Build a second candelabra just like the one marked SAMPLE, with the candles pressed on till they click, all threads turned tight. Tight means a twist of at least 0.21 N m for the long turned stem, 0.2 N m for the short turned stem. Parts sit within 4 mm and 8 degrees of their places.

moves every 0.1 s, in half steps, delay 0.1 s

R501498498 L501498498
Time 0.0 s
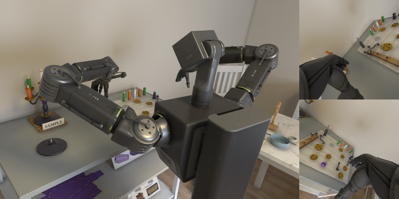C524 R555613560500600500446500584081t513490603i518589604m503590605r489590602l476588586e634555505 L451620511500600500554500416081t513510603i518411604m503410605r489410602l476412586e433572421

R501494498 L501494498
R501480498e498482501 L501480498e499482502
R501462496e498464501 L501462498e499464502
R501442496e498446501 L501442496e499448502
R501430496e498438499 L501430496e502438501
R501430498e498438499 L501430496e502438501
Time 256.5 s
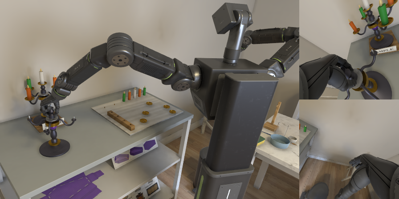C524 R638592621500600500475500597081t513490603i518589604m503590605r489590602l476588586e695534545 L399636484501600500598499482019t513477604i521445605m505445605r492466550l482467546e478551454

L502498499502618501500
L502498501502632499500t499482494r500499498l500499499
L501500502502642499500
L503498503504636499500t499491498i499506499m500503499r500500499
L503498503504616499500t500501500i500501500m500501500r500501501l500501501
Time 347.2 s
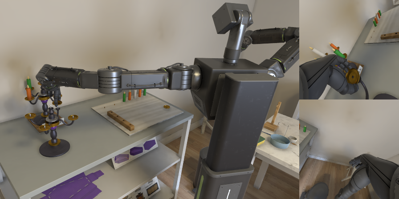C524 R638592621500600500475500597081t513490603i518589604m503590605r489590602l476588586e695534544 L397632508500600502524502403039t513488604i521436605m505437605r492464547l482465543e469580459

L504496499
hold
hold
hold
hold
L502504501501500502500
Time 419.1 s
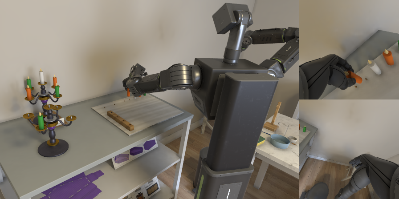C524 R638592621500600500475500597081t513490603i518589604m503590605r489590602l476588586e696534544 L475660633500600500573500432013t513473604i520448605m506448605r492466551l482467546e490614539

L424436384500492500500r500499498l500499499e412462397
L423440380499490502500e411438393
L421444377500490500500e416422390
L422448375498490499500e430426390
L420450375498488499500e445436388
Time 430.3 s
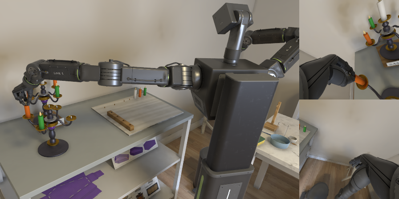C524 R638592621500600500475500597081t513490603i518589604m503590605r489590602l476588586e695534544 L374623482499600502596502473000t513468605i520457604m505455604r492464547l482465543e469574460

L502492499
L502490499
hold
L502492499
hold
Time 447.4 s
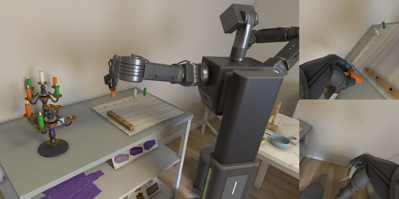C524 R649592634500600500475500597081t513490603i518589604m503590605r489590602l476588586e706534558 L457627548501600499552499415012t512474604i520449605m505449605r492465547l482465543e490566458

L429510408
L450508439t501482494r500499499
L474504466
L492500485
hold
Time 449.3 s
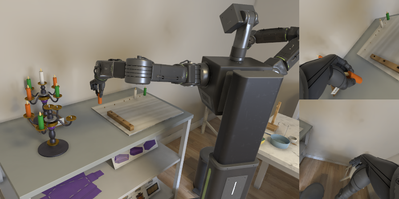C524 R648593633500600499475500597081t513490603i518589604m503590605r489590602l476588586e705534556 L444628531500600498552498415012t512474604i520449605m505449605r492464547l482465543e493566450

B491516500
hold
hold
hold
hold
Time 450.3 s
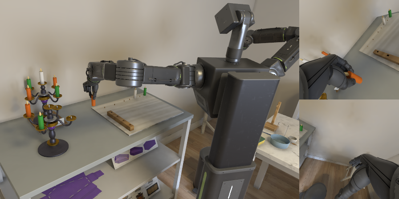C524 R642592626500600500475500597081t513490603i518589604m503590605r489590602l476588586e699534551 L437629524501600499552498415012t512474604i520449605m505449605r492464547l482465543e488566445

hold
hold
hold
L495478486
L491460471
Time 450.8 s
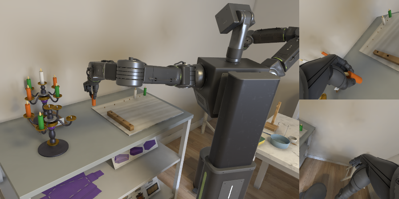C524 R642592627500600500475500597081t513490603i518589604m503590605r489590602l476588586e699534551 L438628525501600499552498415012t512474604i520449605m505449605r492464547l482465543e488566445

L477450440
L466456410
L455470384
L450486372500502500500
L447496366
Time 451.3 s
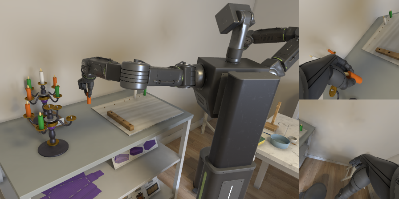C524 R642592627500600500475500597081t513490603i518589604m503590605r489590602l476588586e699534551 L433621513501600498552498415012t512474604i520449605m505449605r492464547l482465543e493567439

L447504367
L452506379
L460506396498500499500
L475504431
L488502461
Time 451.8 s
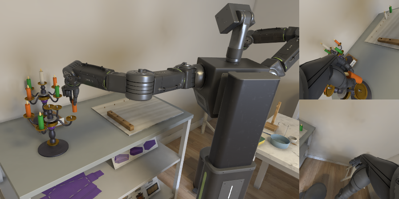C524 R642592627500600500475500597081t513490603i518589604m503590605r489590602l476588586e699534551 L422622489501600499551498414012t512474604i520449605m505449605r492464547l482465543e497573435

Lt502481493m500508497
hold
hold
hold
L502504501
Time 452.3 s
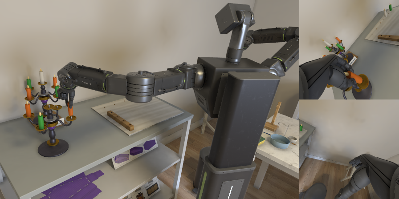C524 R642592627500600500475500597081t513490603i518589604m503590605r489590602l476588586e699534551 L421622484501600498552498414012t512473604i520449605m505448606r492464547l482465543e497574434

L502508501502500501500
L503514503
L502518501
L502522501
L502524501
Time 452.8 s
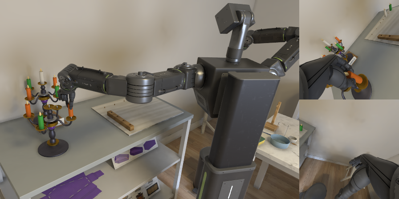C524 R642592627500600500475500597081t513490603i518589604m503590605r489590602l476588586e699534551 L421624485501600499552498414012t512473604i520449605m505448606r492464547l482465543e498575434

L502518501
hold
hold
L502500499
hold
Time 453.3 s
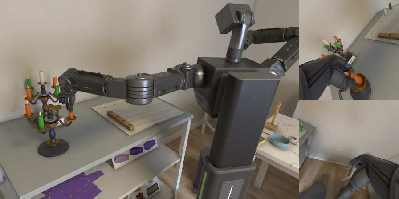C524 R642592627500600500475500597081t513490603i518589604m503590605r489590602l476588586e699534551 L421627485501600499552498414012t512473604i520449605m505448606r492464547l482465543e497576434

hold
Lt501491497i499505498m500505498
Lt499500500i500501500m500501500
Lt500501500i500499500m500499500
Lt500501500i500498500m500498500
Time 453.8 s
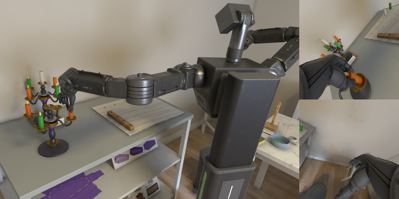C524 R642592627500600500475500597081t513490603i518589604m503590605r489590602l476588586e699534551 L421627485501600499552498414014t512475604i520449605m505448606r492464547l482465543e497576434

Lt500501500i500497500m500497500
Lt500502500i500497500m500497500
Lt501504500i500495500m500495500r500500502l500500501
Lt501503500r500501503l500502505
Lr500502506
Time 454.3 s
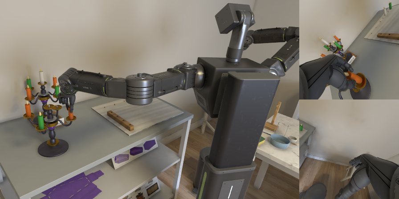C524 R642592627500600500475500597081t513490603i518589604m503590605r489590602l476588586e699534551 L421627485501600499552498414021t512478605i520444605m505444606r492464547l482465543e497576434

Lr500501503l500501502
L502492501l500500501
L502480499r500500502l501500501
L502470499501500502500l501501502
L502466499l500500501
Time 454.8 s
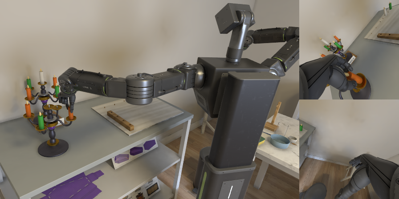C524 R642592627500600500475500597081t513490603i518589604m503590605r489590602l476588586e699534551 L421627485501600499552498414026t512480605i520442605m505441606r492466552l482467548e497576434

L502472499r500500502l500500501
L502480499502500501500l500500501
hold
Lr500500501
Lt500495500i500505500m500506499
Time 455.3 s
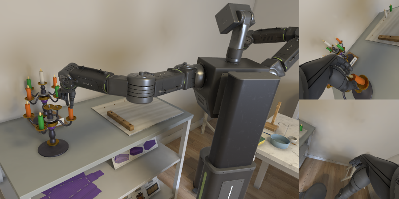C524 R642592627500600500475500597081t513490603i518589604m503590605r489590602l476588586e699534551 L421622485500600500552500414026t512480605i520442605m505441606r492466555l482468550e498575434

hold
Lt500495500i500505500m500506500
Lt500495500i500506500m500505500
Lt500495500i500505500m500505500
Lt500495500i500506500m500505500
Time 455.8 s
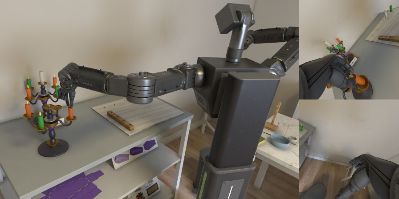C524 R642592627500600500475500597081t513490603i518589604m503590605r489590602l476588586e699534551 L421622485500600500552500414014t512474605i520448606m505448605r492466555l482468550e498575434

Lt500495500i500506500m500505500
Lt500495500i500506500m500505500
Lt500498500i499506500
Lt500495498i499502498m500502498
Lt501490496i498503498m500503497r500500497l501499498
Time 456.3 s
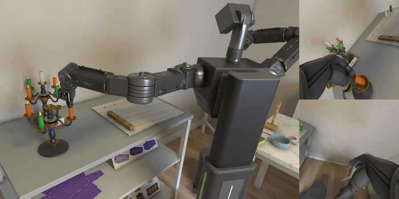C524 R642592627500600500475500597081t513490603i518589604m503590605r489590602l476588586e699534551 L421622485500600500552500414002t513469605i521456606m505454606r492466555l482468550e498575434

Li499501498
Li499504499m500505498
Lm500506498r500500498l500500498
Lt500493498r500500498
hold
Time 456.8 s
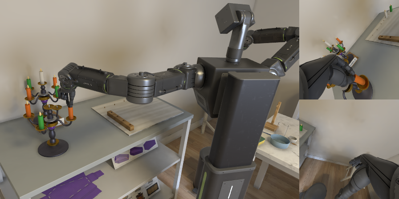C524 R642592627500600500475500597081t513490603i518589604m503590605r489590602l476588586e699534551 L421622485500600500552500414000t513467604i520455606m505454605r492466552l482467547e498575434

Lt500492497r500500498l500500498
hold
hold
L501506498t500491497r500499498l500499498
L499514498
L497520497
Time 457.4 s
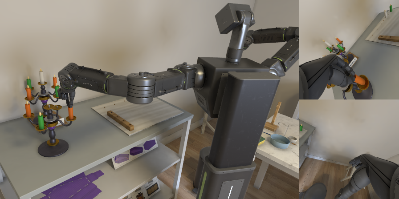C524 R642592627500600500475500597081t513490603i518589604m503590605r489590602l476588586e699534551 L421622485500600500552500414000t513468604i520456606m505455605r492466549l482466544e498575434

L497524497t500490497r499499499l500499499
L497528497t501488496
L495532497i499504498m499506497
L493534494t501487496i499505498r500499499
L491534494
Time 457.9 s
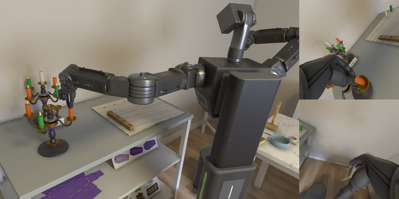C524 R643593627500600500475500597081t513490603i518589604m503590605r489590602l476588586e699534551 L421623485499600501552501414000t512468604i520457605m505456605r491464548l482465543e498576434

Lm500505498
L491534494
hold
hold
L491534495
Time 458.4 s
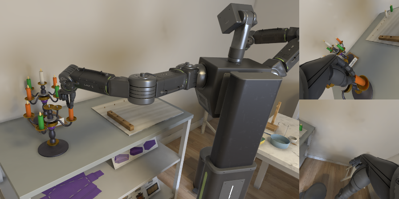C524 R644593627500600500475500597081t513490603i518589604m503590605r489590602l476588586e699534551 L421623485499600501552502414000t513469605i520458605m505457604r491464547l482465543e497577434

L490536497
L490538499
hold
L490538499
L492534498
L492526498
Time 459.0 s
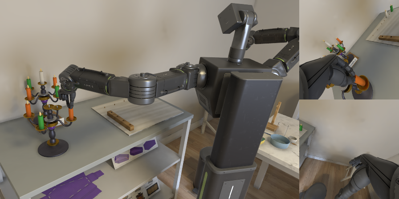C524 R644593627499600500475500597081t513490603i518589604m503590605r489590602l476588586e699534551 L421623485499600501552502415000t513469605i520458605m505458604r491464547l482465543e497577434

L494516498
L496506499
L498500499498502499500
L498494499
L500492500
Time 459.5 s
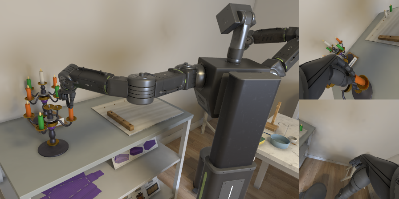C524 R642592627500600500475500597081t513490603i518589604m503590605r489590602l476588586e699534551 L421623485500600500551500414000t513468605i520457605m505457604r491464547l482465543e498576434

L502490501
hold
Lt501492497i498504498m500502499
hold
Lt501490496m500503498
Lt501489496i499506498m500504498
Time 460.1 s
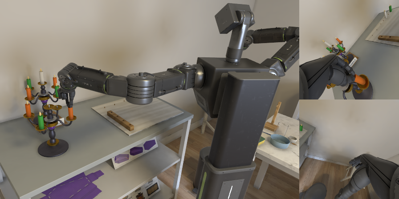C524 R642592627500600500475500597081t513490603i518589604m503590605r489590602l476588586e699534551 L421622485500600500551500414000t513467604i520456605m505456605r491464547l482465543e498575434

Lt501488496
Lm500505498
L502494501
L502490501i498505498
hold
L504490501
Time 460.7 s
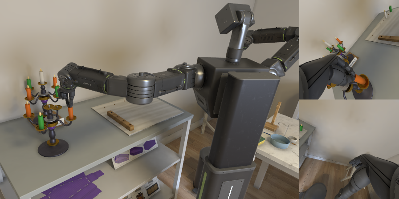C524 R642592626500600500475500597081t513490603i518589604m503590605r489590602l476588586e699534551 L421621484500600500551500414000t513466604i520458605m505457605r491464547l482465543e498575434

hold
hold
Lt501490496i499503499m500502499
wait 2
L500498500t501493497i499502499m500499500l500500501
L500494500t500503500i501494501m501492502r500500501l500500502
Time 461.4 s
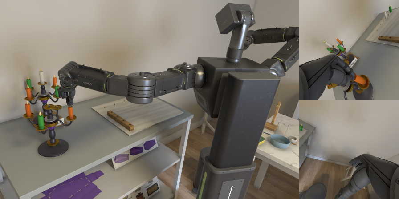C524 R642592626500600500475500597081t513490603i518589604m503590605r489590602l476588586e699534551 L421620484500600500551500414000t513463604i519460604m505460603r491464547l482465543e498575434

L501486502t500513501i502485501m501484502r500501504l501502505
L501480502t500516501i502484501m501483502r500502505l501502506
L502476501i500487500m500487501
L502476501t500501500i499500500m499500500l500500503
L507472514t500503500i499498500m500499500r500500502
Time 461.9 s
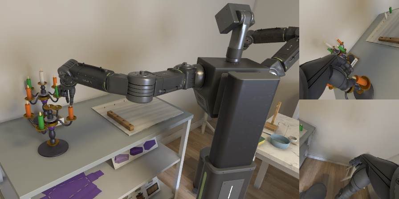C524 R642592627500600500475500597081t513490603i518589604m503590605r489590602l476588586e699534551 L421618485500600500551500414021t513477604i521444606m505443606r491466552l482467549e498574434

L513472537t500504500i500496500m500497500l500500501
L522478572i500495500r500500502
L531492606
L538508628r500500501
L541520640t500501500r500500501
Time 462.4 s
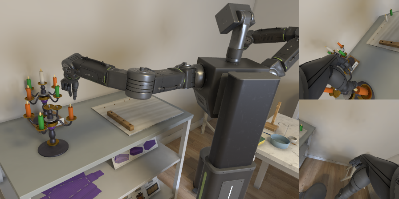C524 R642592627500600500475500597081t513490603i518589604m503590605r489590602l476588586e699534551 L423614493500600500551500414029t513481604i520440606m505440606r492466554l482467550e497570435

L542528642
L542532642
L543536640
L543538640
L543538640
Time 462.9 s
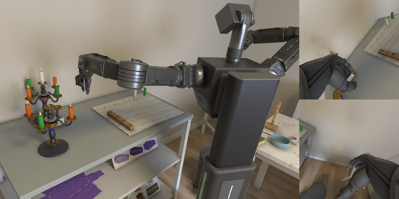C524 R642592627500600500475500597081t513490603i518589604m503590605r489590602l476588586e699534551 L430618518500600499551499414030t512482604i520440606m505439606r492466555l482467550e489566444

L543540638
L541540638
L541540638
L541540638
L541540638
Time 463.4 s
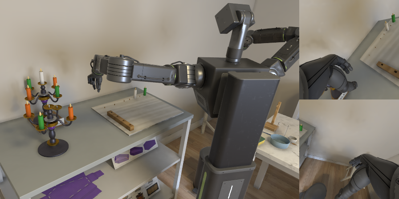C524 R642592627500600500475500597081t513490603i518589604m503590605r489590602l476588586e699534551 L439627548500600499551499414030t512482604i520440606m505439606r492466555l482467550e477569460

L541542638
L541540638
L541540638
L540538635
L537534624
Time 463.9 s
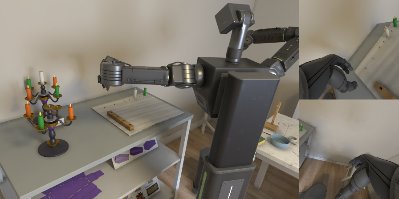C524 R642592627500600500475500597081t513490603i518589604m503590605r489590602l476588586e700534550 L446635575500600500551499414030t512482604i520440606m505439606r492466555l482467550e468581481

L533528606
L524516573
hold
hold
hold
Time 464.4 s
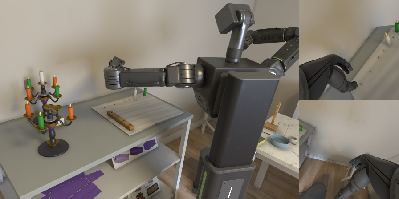C524 R642592627500600500475500597081t513490603i518589604m503590605r489590602l476588586e700534550 L452640595500600500551500414030t512482604i520440606m505439606r492466555l482467550e468591499

hold
hold
B500500499
B500500490
B500499473
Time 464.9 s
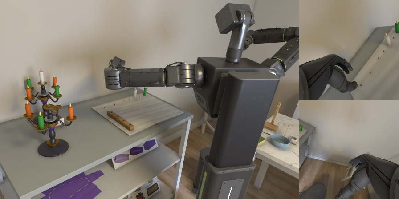C524 R642592627500600500475500597081t513490603i518589604m503590605r489590602l476588586e700534550 L452640596500600500551500414030t512482604i520440606m505439606r492466555l482467550e468591500

B499498454
B499498442
B499498437
B499498441
B499498452
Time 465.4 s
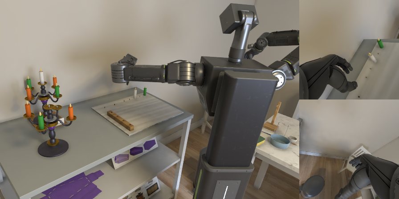C524 R667592617500600500493500600081t513490603i518589604m503590605r489590602l476588586e709534533 L475640620500600500534500406030t512482604i520440606m505439606r492466555l482467550e472591520

L499500498 B500498469
hold
hold
hold
hold
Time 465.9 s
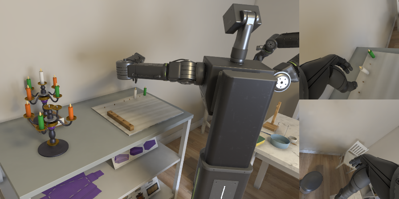C524 R677592611500600500501500600081t513490603i518589604m503590605r489590602l476588586e713534523 L485641629500600500527500404030t512482604i520440606m505439606r492466555l482467550e476591533

hold
hold
hold
hold
hold
L508494508500498500500
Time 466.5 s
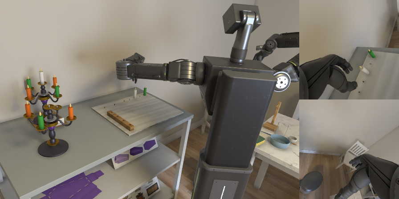C524 R677592611500600500500500600081t513490603i518589604m503590605r489590602l476588586e713534523 L485641629500600500527500404030t512482604i520440606m505439606r492466555l482467550e476591532

L517490523
L532500550500494500500
L544516574500490500500
L556536592500488500500
L562548602502486501500
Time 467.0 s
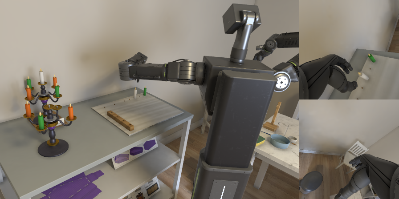C524 R677592611500600500501500600081t513490603i518589604m503590605r489590602l476588586e713534523 L489641637500600500531500405030t512482604i520440606m505439606r492466555l482467550e479594539

L564556602502484501500
L562560600501484502500
L556556590501486502500
L548550575501490502500
L533534548
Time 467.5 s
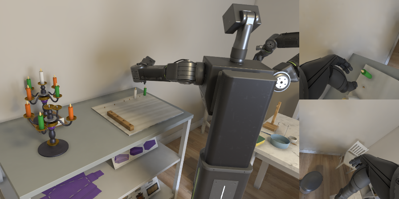C524 R677592611500600500501500600081t513490603i518589604m503590605r489590602l476588586e713534523 L501652657500600500540499408030t512482604i520440606m505439606r492466555l482467550e494603559

hold
L506506508
hold
L501500498
hold
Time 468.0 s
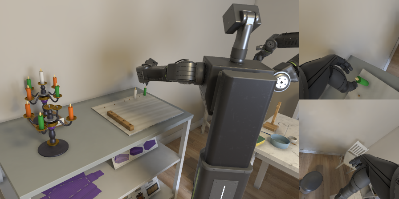C524 R677592611500600500501500600081t513490603i518589604m503590605r489590602l476588586e713534522 L504656661500600500541500409030t512482604i520440606m505439606r492466555l482467550e501605565

L501502498
L501510498
L501526498
L501554498
L501576498t500497500i500504500m500503500
L501568496t500495500i500506500m500506500e523522508
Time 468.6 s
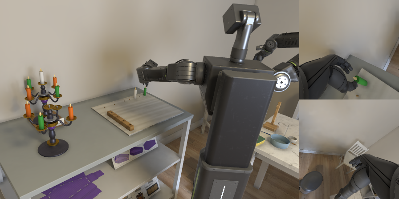C524 R677592611500600500501500600081t513490603i518589604m503590605r489590602l476588586e713534522 L504659662500600500541500409030t512482604i520440606m505439606r492466555l482467550e503606565

L501544498i500506500
Lt500496500i500506500m500506500
Lt500496500i500506500m500506500
L501500496t500496500i500506500m500506500
Lt500501500i500507500m500506500
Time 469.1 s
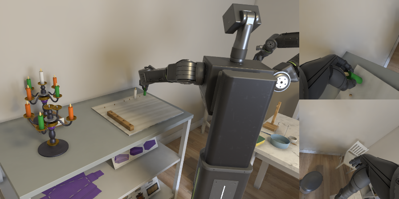C524 R677592611500600500501500600081t513490603i518589604m503590605r489590602l476588586e713534522 L504668662500600500541500409016t513476605i520448606m505447606r492466555l482467550e505609566

Lt501493498i499503498m500503498
Lt501485495i498505497m500505496r500500498l501500498
Lt502478493i498506497m500506496
L501496498t502481494i499508497r500500498
L501478498i499509497m499508497r500500498l501500498
